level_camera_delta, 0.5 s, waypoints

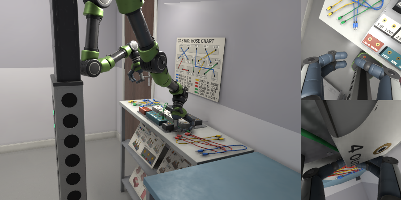R 227 477 1212, 46 78 -43, 86 -27 42, 14, tips 0 -15 129, 12 15 131, -12 16 131. L -92 272 1562, -12 95 28, 77 27 -57, 16, tips 0 17 129, 12 -16 131, -12 -16 131. Base. Camera 1334, 1 24 97, 100 -3 0

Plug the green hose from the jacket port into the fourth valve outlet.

R501503500500500500492t500504501i500496500m500495500 L500500500500500500501t500500500i500500500m500500500 B500500500
